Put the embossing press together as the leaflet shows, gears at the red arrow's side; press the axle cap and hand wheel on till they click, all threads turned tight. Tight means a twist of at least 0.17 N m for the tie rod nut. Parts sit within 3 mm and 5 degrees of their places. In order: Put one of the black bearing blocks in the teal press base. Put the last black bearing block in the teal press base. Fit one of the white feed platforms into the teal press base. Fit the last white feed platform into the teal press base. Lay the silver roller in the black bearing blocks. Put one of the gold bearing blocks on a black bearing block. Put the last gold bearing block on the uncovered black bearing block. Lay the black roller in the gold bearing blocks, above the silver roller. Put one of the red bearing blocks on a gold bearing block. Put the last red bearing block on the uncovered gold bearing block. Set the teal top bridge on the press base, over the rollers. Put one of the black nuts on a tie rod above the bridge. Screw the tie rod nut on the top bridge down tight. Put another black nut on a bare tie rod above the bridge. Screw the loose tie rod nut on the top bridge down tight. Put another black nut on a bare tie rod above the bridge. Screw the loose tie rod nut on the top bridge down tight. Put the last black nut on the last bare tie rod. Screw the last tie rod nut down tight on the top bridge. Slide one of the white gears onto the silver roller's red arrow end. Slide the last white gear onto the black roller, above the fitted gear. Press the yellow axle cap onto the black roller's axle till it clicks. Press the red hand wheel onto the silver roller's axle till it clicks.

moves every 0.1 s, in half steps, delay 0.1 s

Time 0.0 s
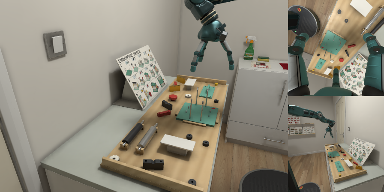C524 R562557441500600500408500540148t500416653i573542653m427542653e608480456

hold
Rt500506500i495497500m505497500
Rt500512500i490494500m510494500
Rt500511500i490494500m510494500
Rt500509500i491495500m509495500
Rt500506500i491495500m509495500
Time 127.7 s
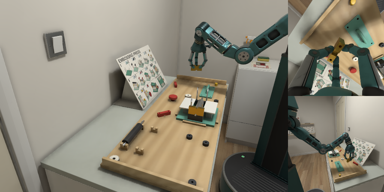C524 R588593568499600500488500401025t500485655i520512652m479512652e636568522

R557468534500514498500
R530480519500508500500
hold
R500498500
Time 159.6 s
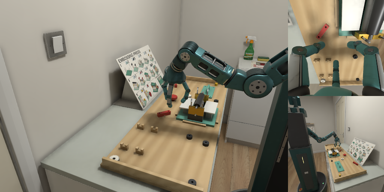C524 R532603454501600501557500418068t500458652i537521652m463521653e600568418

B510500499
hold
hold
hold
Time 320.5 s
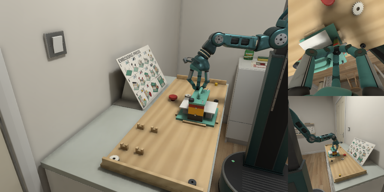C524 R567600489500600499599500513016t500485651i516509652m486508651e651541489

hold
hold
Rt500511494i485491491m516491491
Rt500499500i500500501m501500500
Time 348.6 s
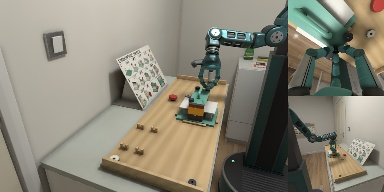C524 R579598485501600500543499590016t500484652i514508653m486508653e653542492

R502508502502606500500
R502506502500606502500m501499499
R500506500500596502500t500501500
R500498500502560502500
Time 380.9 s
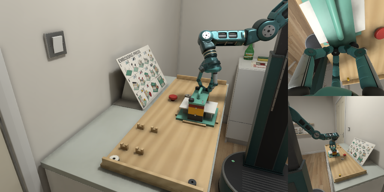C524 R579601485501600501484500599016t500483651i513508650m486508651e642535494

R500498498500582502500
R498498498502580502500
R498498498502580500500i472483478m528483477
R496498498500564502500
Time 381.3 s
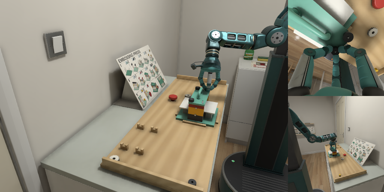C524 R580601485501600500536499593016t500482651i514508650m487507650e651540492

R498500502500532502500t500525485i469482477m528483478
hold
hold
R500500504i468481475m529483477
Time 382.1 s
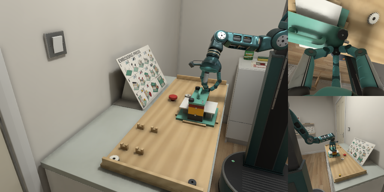C524 R579600484500600500560500580018t500483651i515509651m485509651e655543491

Rt500499499i502501499m500500499
Rt500498500i503501500m499501500
Rt500498499m498501499
R500500500
Rt500499500
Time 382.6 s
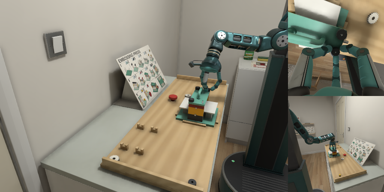C524 R579601485500600500561500579025t500479651i519511651m483510650e655543491

Rt500498501i502501501m497502501
R500500500500482500500t500497502m497502502
R500500500502448500500i502501501m497502502
R500500500500426500500t500498501i502501501
R500500500500418500500
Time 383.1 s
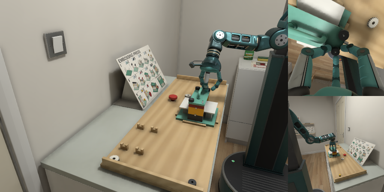C524 R579600485500600501539499592030t500477652i520512652m480512652e650540492

R500500500500436500500t500498500
R500500498498470498500
hold
R500500500500500500500
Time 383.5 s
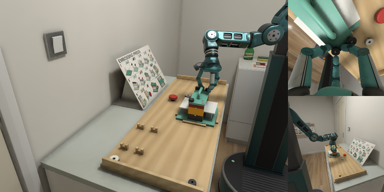C524 R579600485500600500503500600032t500475652i521512652m479512652e645537493

hold
Rt500501500
Rt500505500i495497500m504498500
Rt500510500i492495500
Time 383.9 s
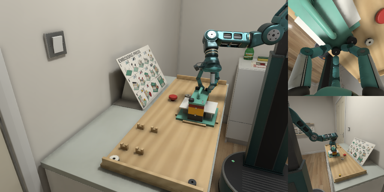C524 R579600485500600500503500600031t500476652i521512652m480512652e645537493

Rt500510500i496498500m504498500
Rt500504500i496497500m504498500
Rt500498500i499500500m504498500
Rm504497500
Rt500509496i490494495m508495495
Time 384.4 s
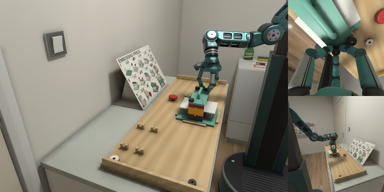C524 R579600485500600500503500600021t500481653i516509653m484509653e645537493

Rt500518492i481489488m518490488
Rt500519491i479488487m519489487
Rt500517492m518490489
R502500500500518500500
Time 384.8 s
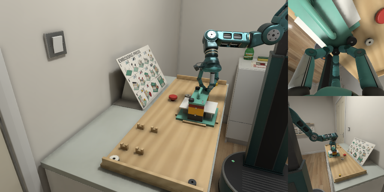C524 R579600485500600500503500600017t500483652i515508652m486508652e645537493

R502500500502552500500m518490489
R500500500502576500500
R500500500500582500500t500519490i479488486m521488487
R498500502500564500500t500521489i476486484m523487485
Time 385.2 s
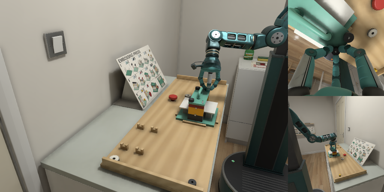C524 R579600485500600500535499594017t500483652i514508652m486508651e651540492

R498500504500532500500t500522488i472484481m524486484
R500500504
Ri473485481m524487483
Rt500520489i475486483m525487484
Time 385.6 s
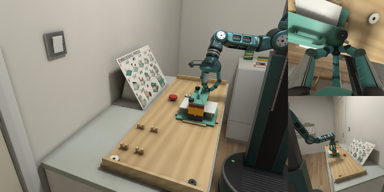C524 R579600484501600500560500580016t500484652i514508652m485509652e655543491

Rt500511495i487493493m514493493
Rt500499500i500500501m501500500
Ri501500500m499500500
Rt500499500i501501500
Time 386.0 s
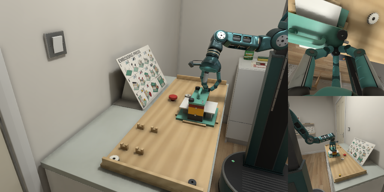C524 R579600485501600500561500579018t500484652i514508652m484509652e655543491

Rt500499499i502501499m499501499
Rt500498499i502501499m498501500
Rt500493499i507504499m493504500
Rt500492500i506504500m495503500
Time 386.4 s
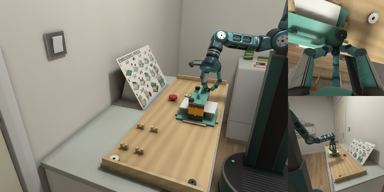C524 R579600485501600500561500579023t500480652i517510652m482510652e655543491

Rt500494501i505503501
Rt500498501
Rm499500501
hold
R500494500
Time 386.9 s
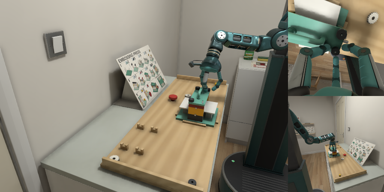C524 R579600485501600500561500579036t500474652i523513652m477513653e655543491

R500484500500496500500
R500470500500494500500
R500452500500494500500
R500446500500494500500
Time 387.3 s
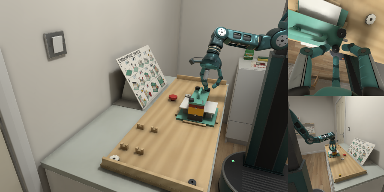C524 R579594485500600500558500582036t500473653i523513653m477513653e655542491

R500450500
R500464500
R500484500
hold
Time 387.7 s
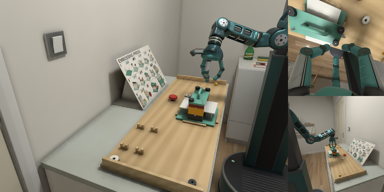C524 R579586485500600500557500582036t500473653i523513653m477513653e653542492

hold
B501500500
B506500500
B513500500
B519500499
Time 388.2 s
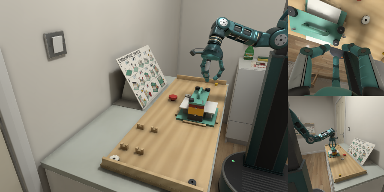C524 R579586484500600500557500582036t500473653i523513653m477513653e653542491

R499502494502500500500 B526500499
B532500499
B538500499
B543500499
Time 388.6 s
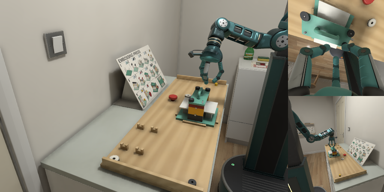C524 R574586472500600500557500582036t500473653i523513653m477513653e647542477

B548500499
B553500499
B558500498
B561500498
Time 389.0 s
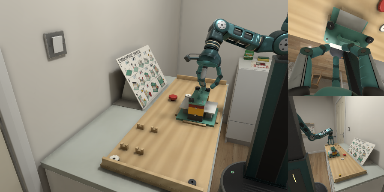C524 R565586452500600500557500582036t500473653i523513653m477513653e638542455

B564500498
B567500498
B569500498
B570500499
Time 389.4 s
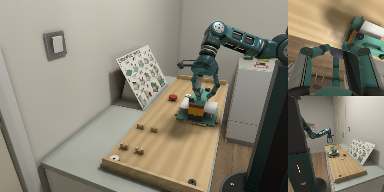C524 R555586430500600500557500582036t500473653i523513653m477513653e629542436

B572500499
B572500498
B571500498
B570500498
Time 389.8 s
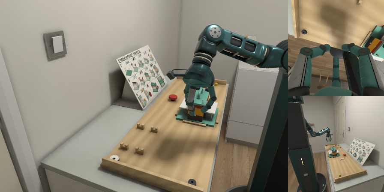C524 R541586398500600501558499582036t500473653i523513653m477513653e614542400

B569500498
B566500498
B564500499
B561500499
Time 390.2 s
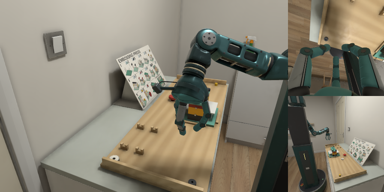C524 R530586374500600501558499581036t500473653i523513653m477513653e605542379

B556500499
B551500499
B547500499
B542500499
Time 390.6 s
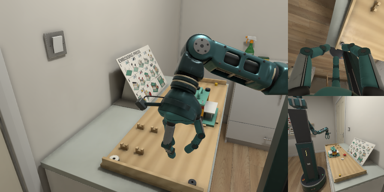C524 R520586351500600501558499581036t500473653i523513653m477513653e594542356

B536500499
B530500499
B524500499
B518500499
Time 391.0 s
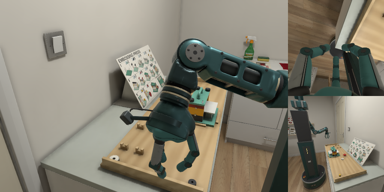C524 R513586335500600501559499581036t500473653i523513653m477513653e587542339

B512500500
hold
B500500496
B499500488
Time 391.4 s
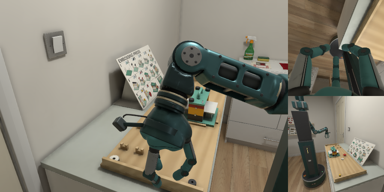C524 R511586331500600501559499581036t500473653i523513653m477513653e585542336

B500500478
B500500468
R498500500 B500500459
B500500451
